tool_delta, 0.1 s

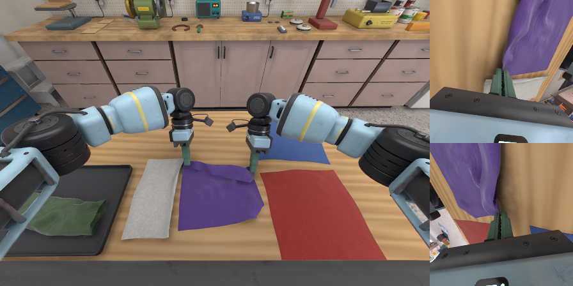R 128 472 305, -5 88 -48, -1 48 88, 3. L -96 473 333, 5 88 -48, -2 -48 -88, 3. Base. Head 0 49. Camera 1356, 0 75 66, 100 0 0

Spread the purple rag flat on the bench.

R500502499499500500506 L501498500502499500506 B500500500
